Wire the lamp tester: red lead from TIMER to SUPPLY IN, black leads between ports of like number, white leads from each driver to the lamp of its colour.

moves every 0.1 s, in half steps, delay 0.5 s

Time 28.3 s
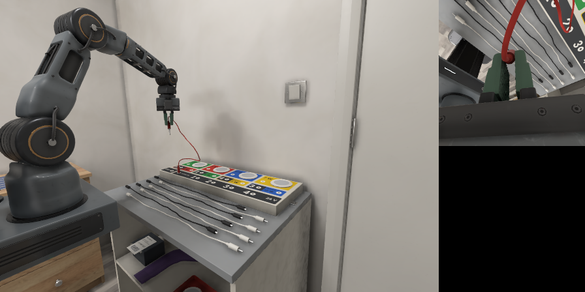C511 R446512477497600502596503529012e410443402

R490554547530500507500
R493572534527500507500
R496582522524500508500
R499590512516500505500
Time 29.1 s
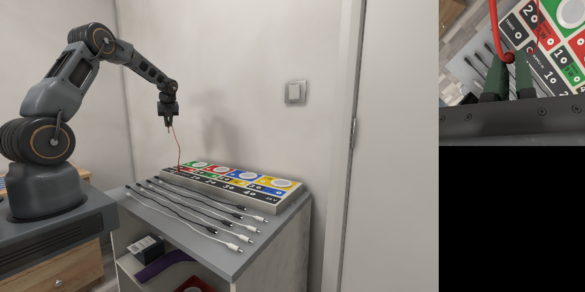C511 R438518506484589542595502532012e412448411

R501584498
R500574497
R498564499
R500550500
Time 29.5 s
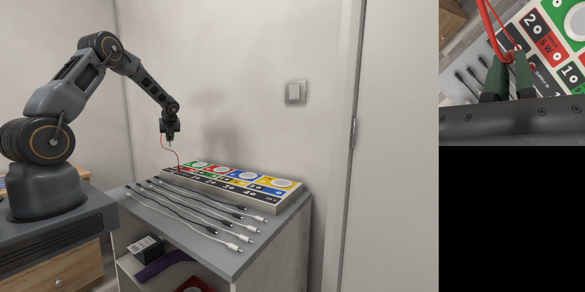C511 R438537508481585550595501533012e415452416

R500540500
R501526498
R500516500
R500506500
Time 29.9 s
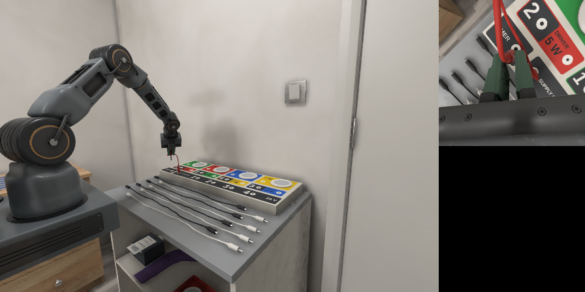C511 R438554507481585550595502532012e418459422

R500502500
hold
hold
hold
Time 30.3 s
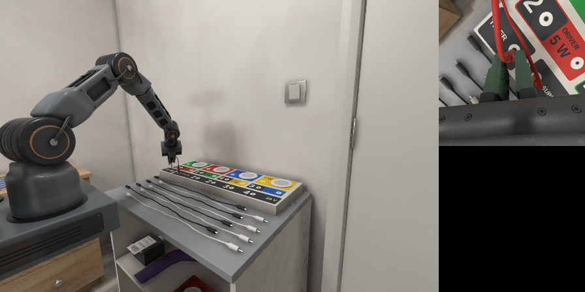C511 R438563507482585550595501533012e420463426

hold
hold
hold
hold
